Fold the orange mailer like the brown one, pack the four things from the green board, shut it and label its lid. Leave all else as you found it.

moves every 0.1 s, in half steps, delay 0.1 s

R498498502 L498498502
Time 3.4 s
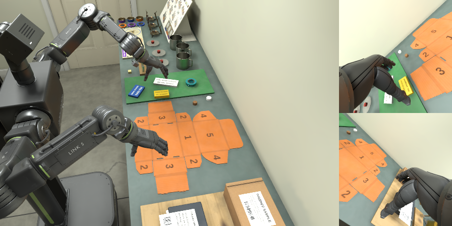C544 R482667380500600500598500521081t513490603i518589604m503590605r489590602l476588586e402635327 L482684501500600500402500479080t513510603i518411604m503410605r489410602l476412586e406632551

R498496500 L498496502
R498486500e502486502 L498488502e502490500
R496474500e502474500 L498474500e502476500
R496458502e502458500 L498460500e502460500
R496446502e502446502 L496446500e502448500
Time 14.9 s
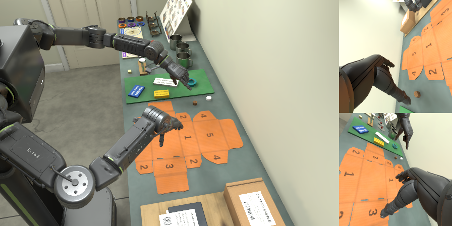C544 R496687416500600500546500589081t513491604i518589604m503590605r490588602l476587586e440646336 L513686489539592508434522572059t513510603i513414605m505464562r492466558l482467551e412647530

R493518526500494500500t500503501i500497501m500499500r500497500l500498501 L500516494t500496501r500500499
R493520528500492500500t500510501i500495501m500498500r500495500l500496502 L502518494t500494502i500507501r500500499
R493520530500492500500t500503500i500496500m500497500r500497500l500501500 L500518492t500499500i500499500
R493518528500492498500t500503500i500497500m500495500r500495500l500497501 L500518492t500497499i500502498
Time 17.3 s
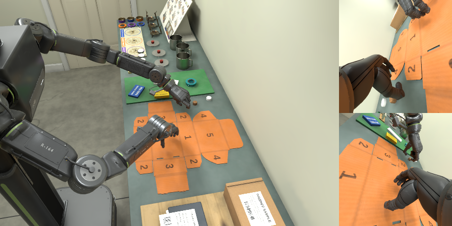C544 R494713432500600500535500594055t513506605i518573606m503573605r490574602l476576591e441658353 L515716483539592507434523571019t514483591i514439592m505464563r492466556l482467550e415658518

L496514500502500498500t500502500i500500499
Lt500499500i500499500
Lt500499500
hold
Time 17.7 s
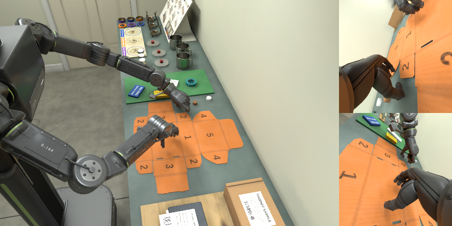C544 R494713432500600500535500594055t513506605i518573606m503573605r490574602l476576591e441658353 L515719484540591507434523572018t514483591i514439591m505464563r492466555l482467550e415660515

hold
L498496498
L498496496
R496498500
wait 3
R499514480 L496514494
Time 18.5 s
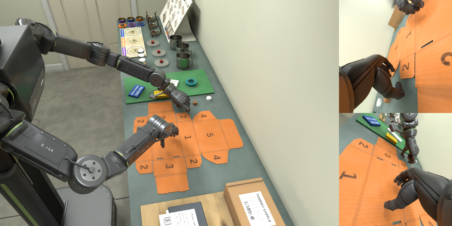C544 R494713432500600500535500594055t513506605i518573606m503573605r490574602l476576591e441658353 L515719483540591507434523572018t514482590i514439591m505464563r492466555l482467550e415660515

R500528466 L496530490
R502530466 L497530480
L501518472
R500508490 L502504464
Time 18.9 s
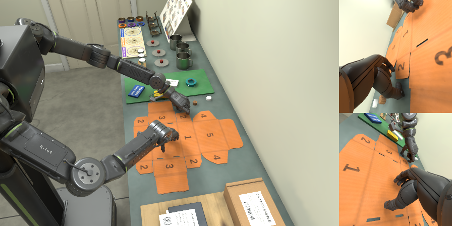C544 R494717428500600500536500593055t513506605i518573606m503573605r490574602l476576591e439659352 L515723482540591507434523572018t513482590i514439591m505464563r492466555l482467550e416661513

L502502460
L502502458t502500501
L502502458t503500501
R498510498 L501502468e511496483
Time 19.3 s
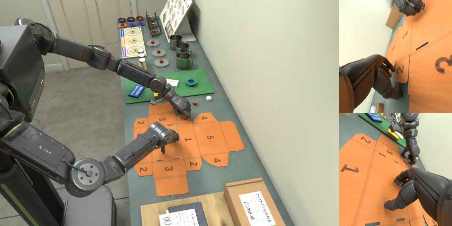C544 R494718428500600500535500594055t513506605i518573606m503573605r490574602l476576591e439659351 L516723476540591507434523572018t512482590i514439591m505464563r492466555l482467550e417662510

R498520498 Lt504501502
R498528500
R498530500 Lt505501502
R498526498
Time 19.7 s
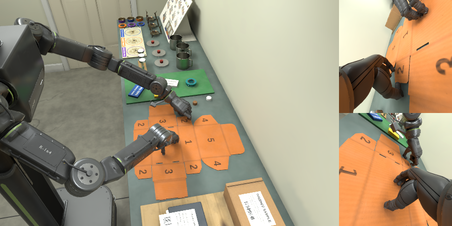C544 R494720428501600500535500593055t513505605i518572605m504572605r490574602l476576591e439660352 L517723473540591508434523572018t512482590i514439591m505464563r492466555l482467550e419661509

Rt500506500i500498500m500499500
Rt501511500i500496500 L500504496
Rt501509500i500497500 Lt506501500
Rt500508500i500498500
Rt500506500i500499500 Lt506500500
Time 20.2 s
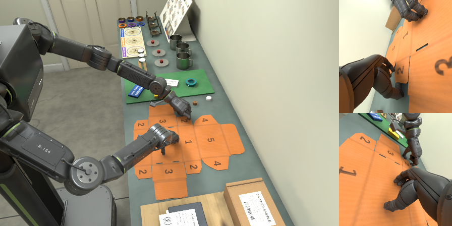C544 R495720428501600500536500593055t513504605i517572605m504572605r490574602l476576591e439660353 L516722473540591507434523572019t512483591i514439591m505464563r492466555l482467550e419661508

Rt500505500m500501500
hold
Rt500504501i500500501m500501501 Lt506500500
hold
Ri500501501
Rt500504500i500501500 Lt506499500
Rt500507500i500499500
Rt500510500i500498500m500500501
Rt500509500i500499500
Rt500507500m500501500 Lt506499500
Rt500506500i500500501
Rt500505500 L502506492500502500500t506498500
Rm500501501 L501506488498504500500
Rt500504500i500501500 L503496486
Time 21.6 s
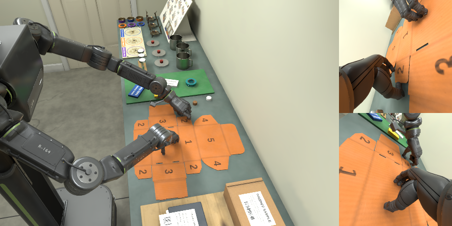C544 R495720428501600501536499593055t513504604i517571605m504572605r490574602l476576591e439660353 L516722473540591507434523572019t514483590i514439591m505464563r492466555l482467550e419661508

R498526496498498502500 L503484484
Rt500503500 L503468480500502500500
L503456474t506495499
Rm500502501 L504450466t506494498
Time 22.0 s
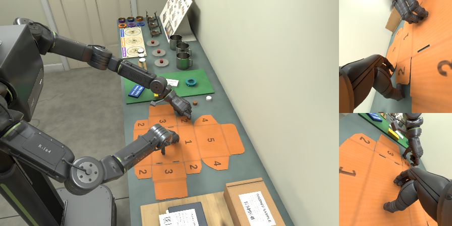C544 R495720428500600501535499594055t513502604i517571605m504571605r490574602l476576591e439660353 L517721473540591506436523573022t514486592i514439591m505464563r492466555l482467550e419660508

L506452458t507493497
L508460446t507491496
L509468434t508490496
L508486420
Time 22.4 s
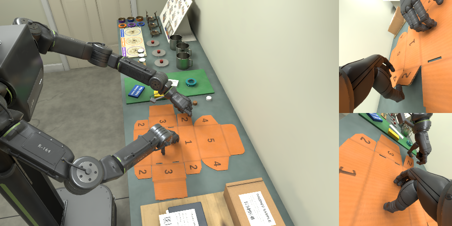C544 R495720428501600501535499594055t513502604i517570605m503571605r490574602l476576591e439660353 L517713469540591507436523574022t512486591i514439591m505464563r492466555l482467550e420658510

L510506409t509491498
L512528409
R498524496498500502500 L512546417t507500501
L513546431t502502502
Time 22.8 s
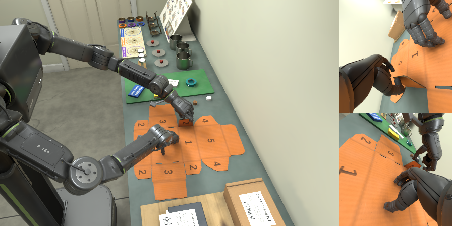C544 R494720428501600501535499594055t513504604i517572605m503572605r490574602l476576591e439660353 L518711456539592507436522574012t518476587i514439591m505464563r492466555l482467550e423659503

L507554446t501503502
L504552464t500504502
L503538478t499504502
L502500494t498504501
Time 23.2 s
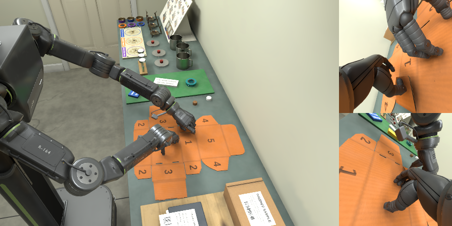C544 R495720428500600501535499594055t513503604i517571605m504572605r490574602l476576591e439660353 L519719447540592506436523573015t520479589i514439591m505464563r492466555l482467550e425662493

L498458504t497503502
L499420518t496503501
L497392526t495501501
L497404528
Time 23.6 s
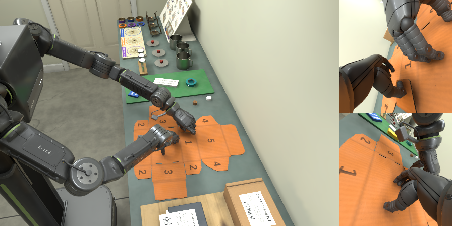C544 R495720428500600501535499594055t513504604i517571605m504572605r490574602l476576591e439660353 L519715446540592506436523573019t517483591i514439591m505464563r492466555l482467550e425661495

L499438518
L500472510t500499499
hold
hold
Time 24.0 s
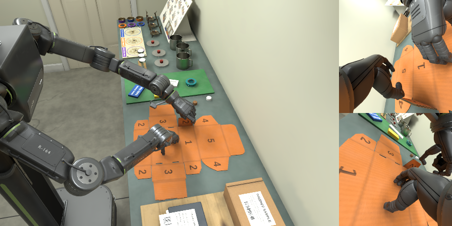C544 R495720428500600501535499593055t513503604i517571605m504572605r490574602l476576591e439660353 L519703449540591506436523573019t513483591i514439591m505464563r492466555l482467550e424659501

hold
hold
hold
hold
